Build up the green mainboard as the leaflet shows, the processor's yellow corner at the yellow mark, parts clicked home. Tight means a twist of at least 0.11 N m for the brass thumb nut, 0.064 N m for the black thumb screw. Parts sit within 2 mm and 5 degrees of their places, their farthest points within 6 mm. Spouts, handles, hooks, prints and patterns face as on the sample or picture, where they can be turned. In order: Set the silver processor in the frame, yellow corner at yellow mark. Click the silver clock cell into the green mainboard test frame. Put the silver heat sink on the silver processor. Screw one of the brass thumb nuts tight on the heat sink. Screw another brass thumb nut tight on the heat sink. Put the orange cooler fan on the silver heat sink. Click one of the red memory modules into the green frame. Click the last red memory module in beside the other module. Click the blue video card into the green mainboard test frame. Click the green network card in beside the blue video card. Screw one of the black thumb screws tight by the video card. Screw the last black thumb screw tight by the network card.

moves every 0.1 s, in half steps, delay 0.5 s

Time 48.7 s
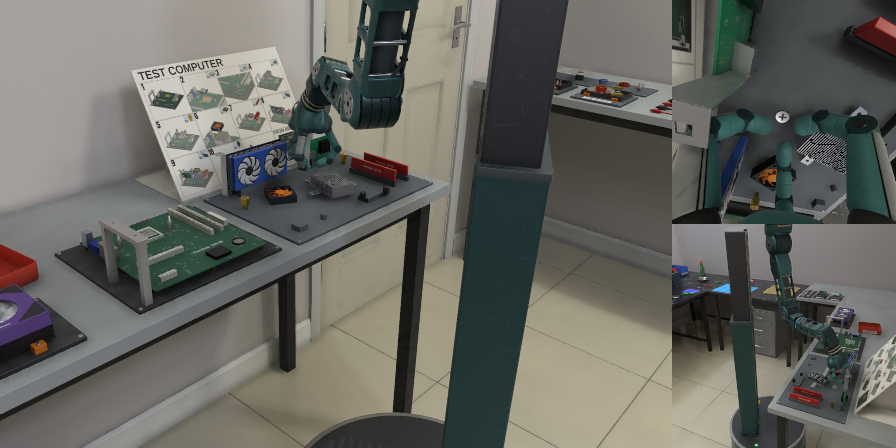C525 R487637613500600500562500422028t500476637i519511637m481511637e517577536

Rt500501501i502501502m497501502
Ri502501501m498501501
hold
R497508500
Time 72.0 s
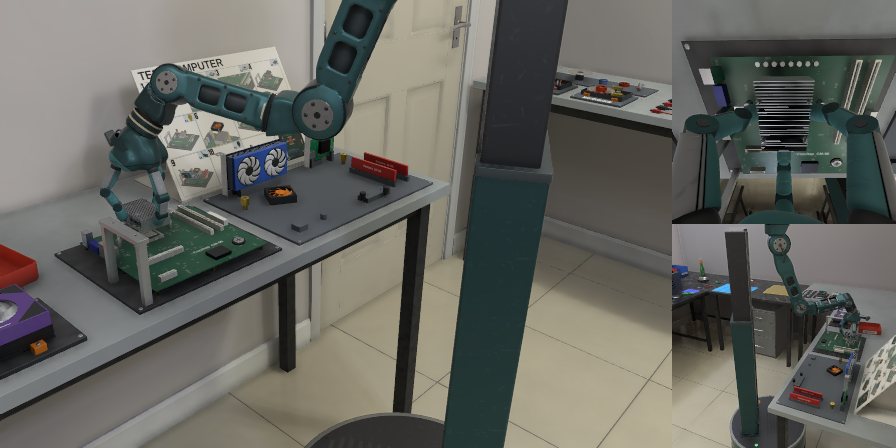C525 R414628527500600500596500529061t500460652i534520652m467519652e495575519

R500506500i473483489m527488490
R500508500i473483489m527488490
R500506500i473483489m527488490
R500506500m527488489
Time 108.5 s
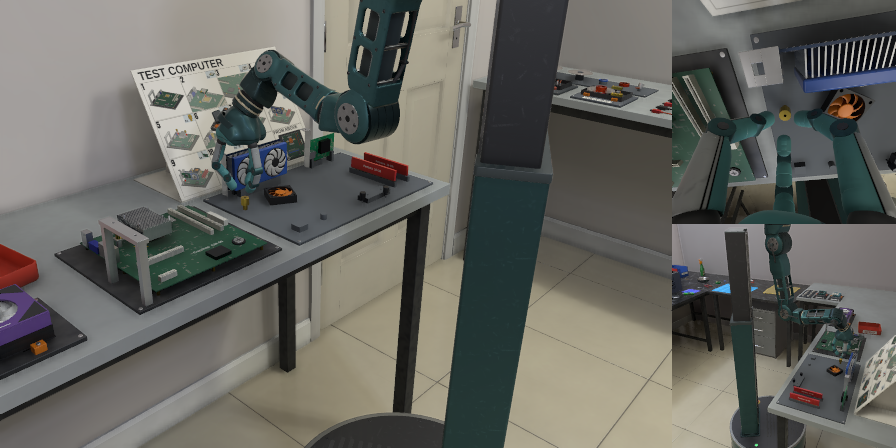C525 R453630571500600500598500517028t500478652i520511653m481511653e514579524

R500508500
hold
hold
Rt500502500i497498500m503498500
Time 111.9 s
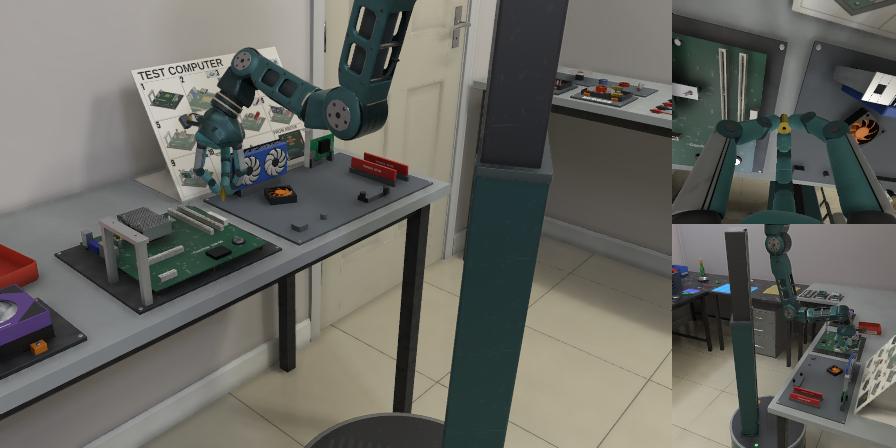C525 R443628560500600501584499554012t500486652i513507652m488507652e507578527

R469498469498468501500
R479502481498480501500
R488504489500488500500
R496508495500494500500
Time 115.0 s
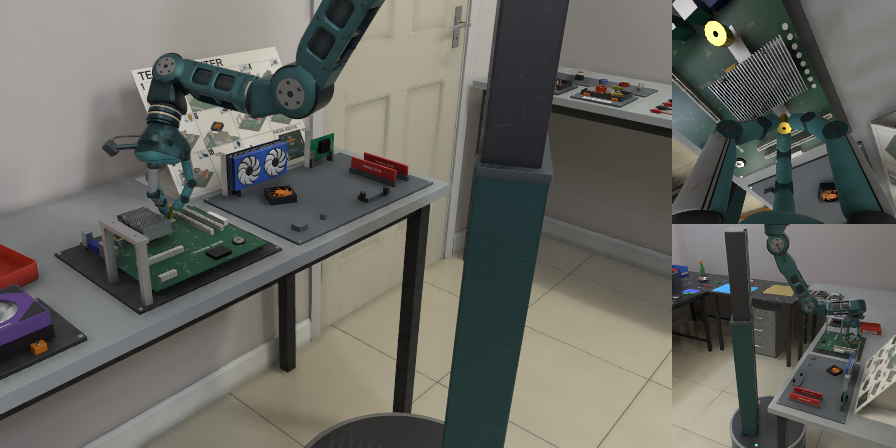C525 R421629539500600500524500597012t500486652i513507652m488507652e486570530

R498504501500568500500
R500504500500568500500
R500504500501568502500
R498504501501564502500
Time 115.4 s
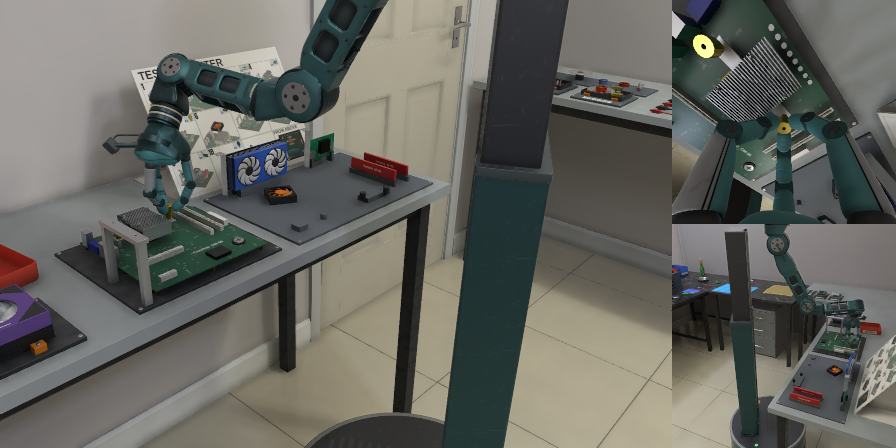C525 R421629539500600500543500590012t500486652i513507652m488507652e489572528

R498504501500540500500i488492493m513491492
Ri488492493m513491492
Ri488492493m513491492
Ri488492493m513491492
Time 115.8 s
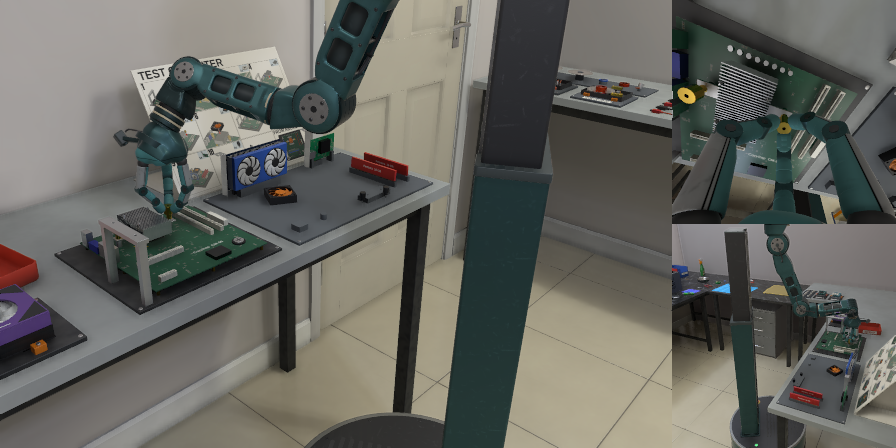C525 R421629539500600500581500558012t500486652i513507652m488507652e496575525

Rt500509496i488492493m513491492
Ri488492493m513491492
R500504500498500501500t500507497i491494495m510493494
R500504500495500504500t500502499i497498498m504498498
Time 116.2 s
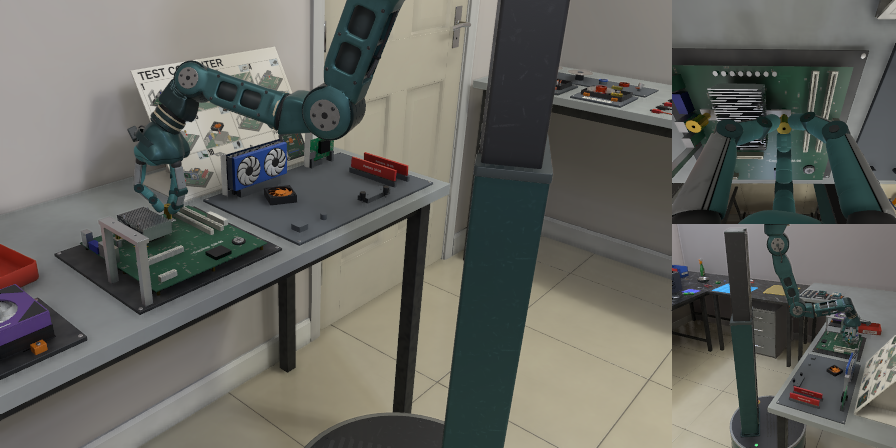C525 R421629539500600500595500531012t500486652i513507652m488507652e499576522

R500502503492496506500t500499500i501500500m499500500
R498498501494472505500m499501500
R500494503500448503500t500498500i501501500m499501500
R501496517503436503500t500498500i502501500m498501500
R502498530503438503500t500497500i503501500m498501500
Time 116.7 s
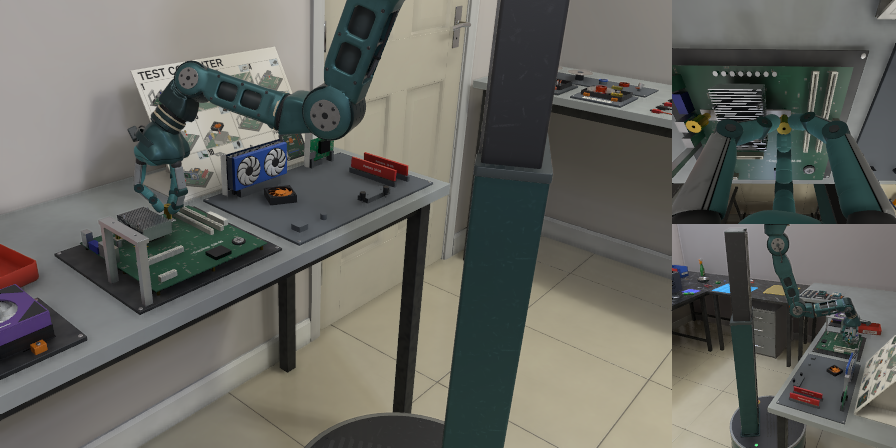C525 R421629539500600500595500531012t500486652i513507652m488507652e500576522

R490498522501460502500t500498499m499501499
R480500504
R477498482t500501499i501501500m499501500
R483498467t500501500
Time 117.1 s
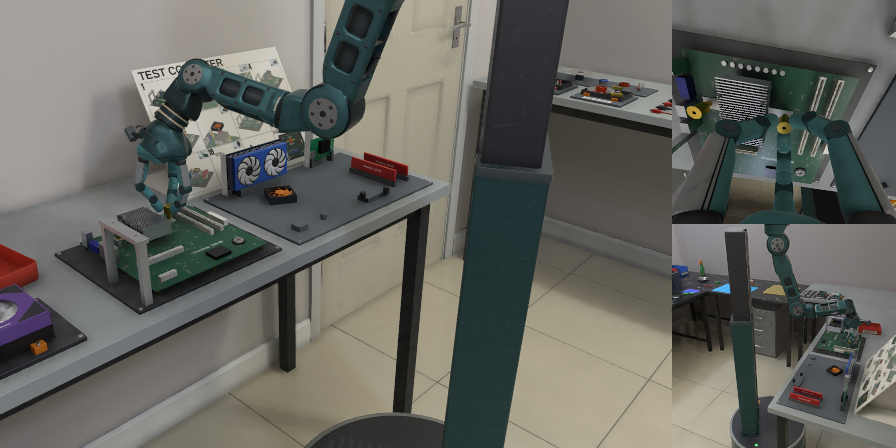C525 R421629539497600496587505550016t500483652i514508652m485508653e499576524

R491498458
R502500462m509495497
R518502477m509495497
R530502493m503498499
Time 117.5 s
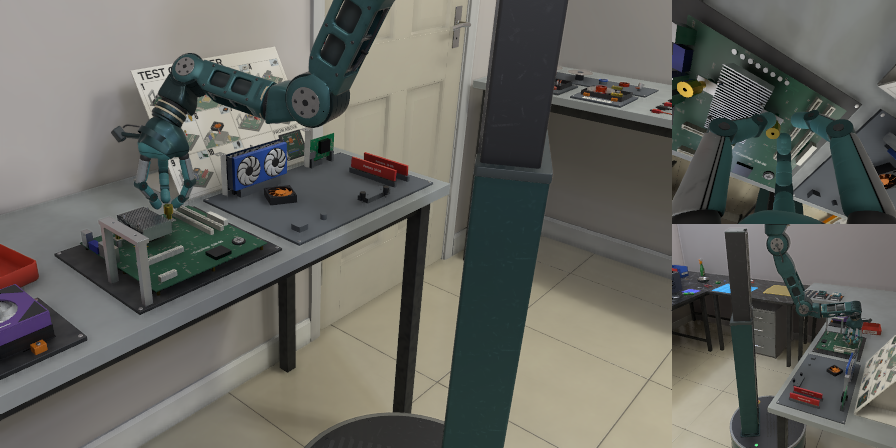C525 R419629543497600497568505574022t500480652i516509652m483510652e492573529

R536500509t500499501m499500500
R541504518
R528504521i493496497
R505502525
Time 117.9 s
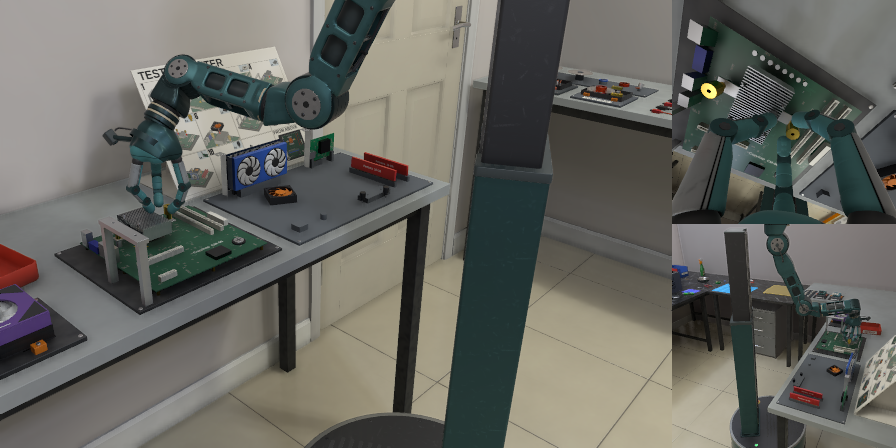C525 R418628536497600497568505574024t500481652i517510652m481511653e493573526

R482500528i499499500
R470502530
R465502524t500505498
R470500507t500507497
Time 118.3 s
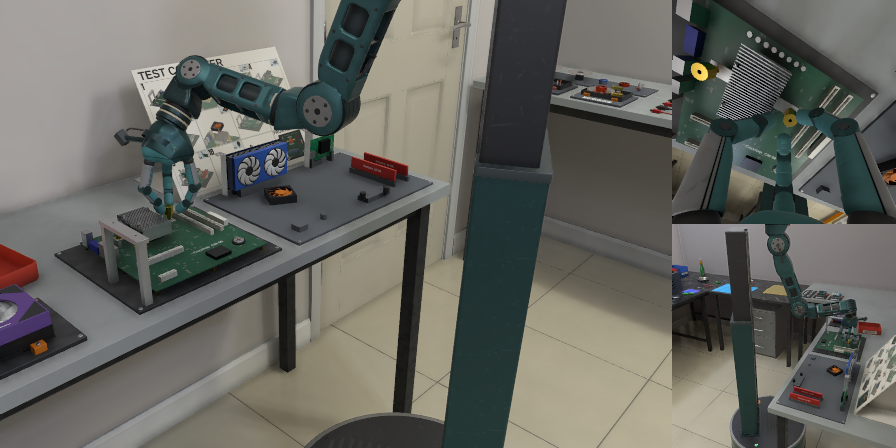C525 R424628537496600497568505574025t500480652i521512654m483510652e498576525

R476498484t500503499
R485496466t500500501
R492496457498500501500t500499501m504498499
R501500460m509495498
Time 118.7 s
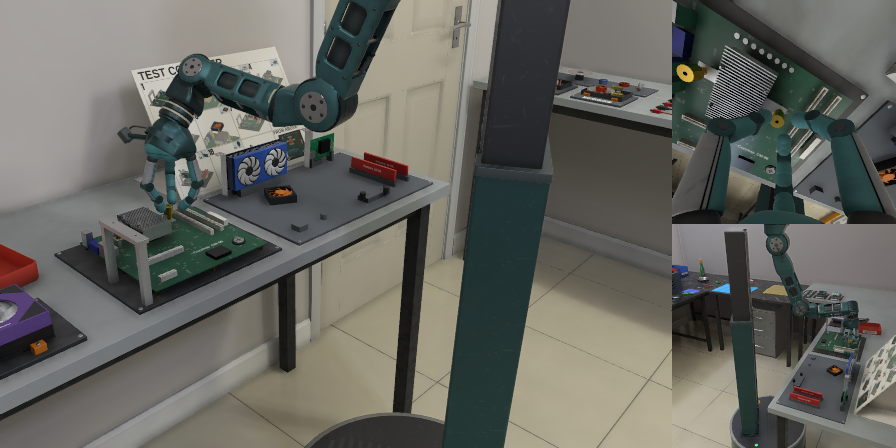C525 R422628542496600496567505574026t500475654i517510652m482510652e495574528

R516502476m509495498
R530502496m503498499
R537500510m499500500
R543504517
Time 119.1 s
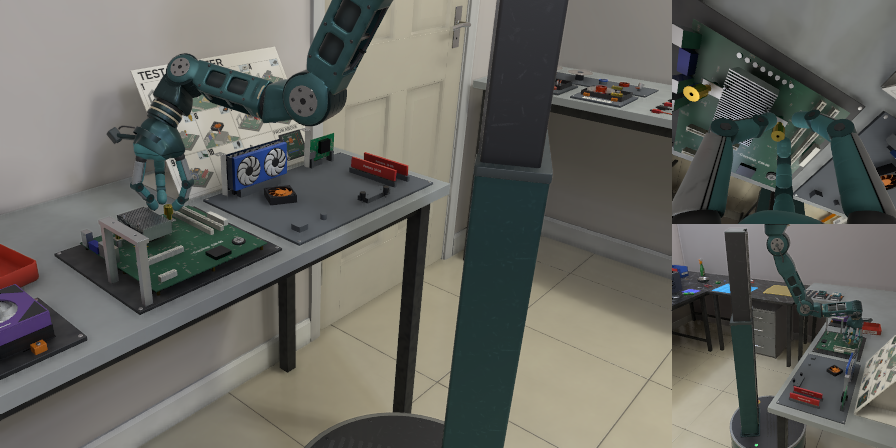C525 R418628541497600496568505573028t500481652i517510653m475514654e491573528

R528504521i494497498
R506502526i494497498
R483502530i498499499
R470502530
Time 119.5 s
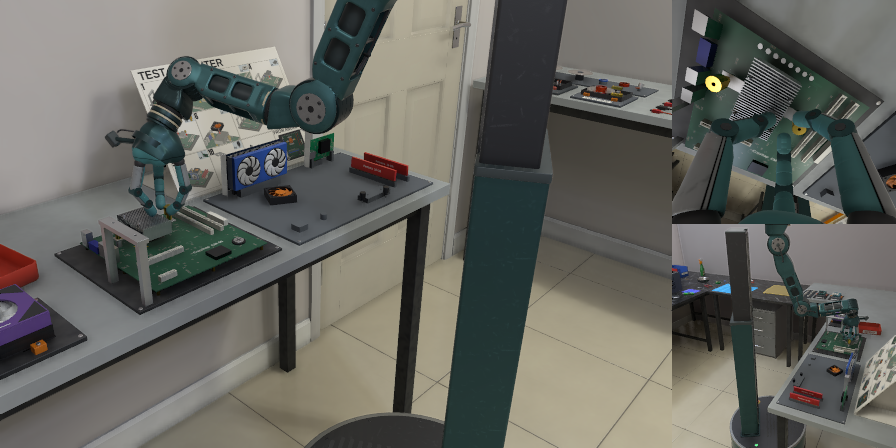C525 R420628535496600496568506574023t500480653i520511654m484509652e495575525

R465502524t500504498i501501500
R470502507t500506498
R476498484
R485496466t500501500
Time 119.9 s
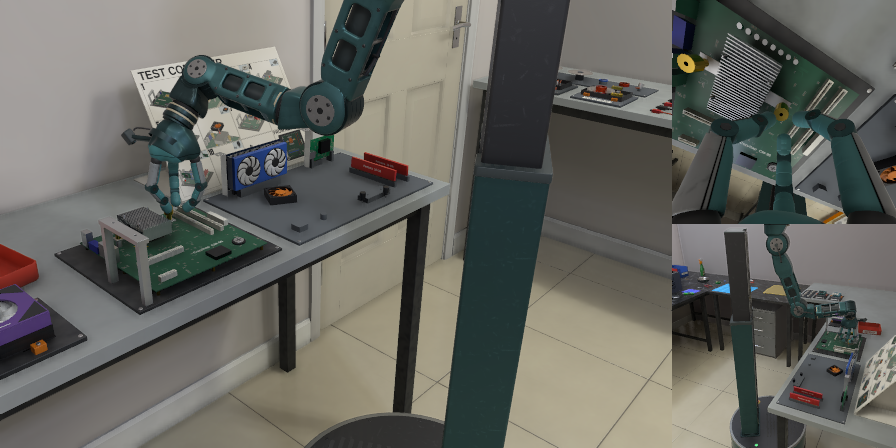C525 R425629540496600496568506574024t500479653i517510653m483510653e498575526

R492496457t500499500
R499498462m508495497
R515502477m508495497
R530502496m503498499
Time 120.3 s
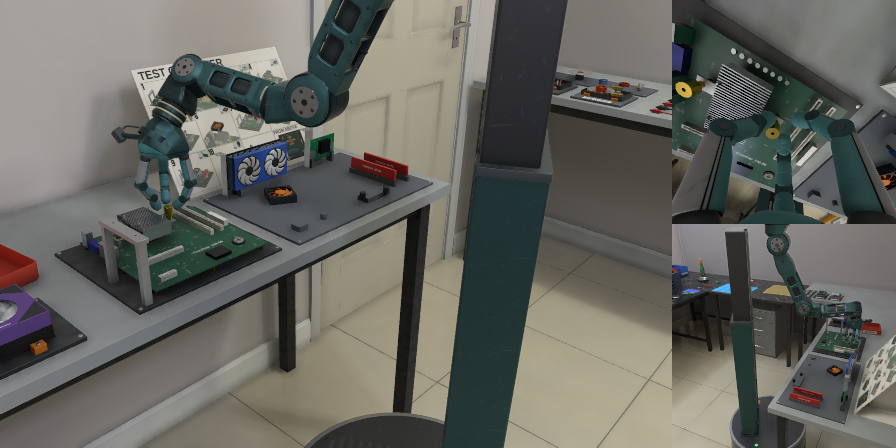C525 R419629543497600496568505573024t500480652i517510652m482510653e492573529

R537500510m500500501
R541504518m499501500
R528504521i494497498m499501500
R506502526i495497498
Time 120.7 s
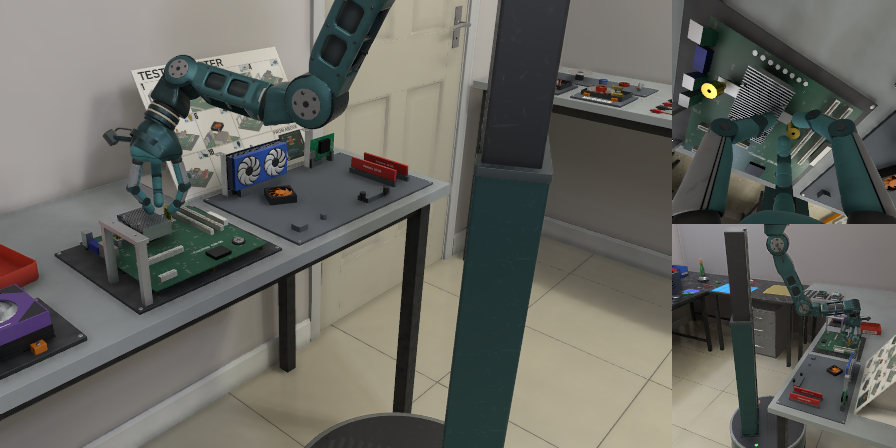C525 R418628536497600496568505573025t500480652i518510652m481511653e492573526

R482502528i498499499
R469502529t500501500i500500501
R467502523t500504499i501500501
R470502507t500505499
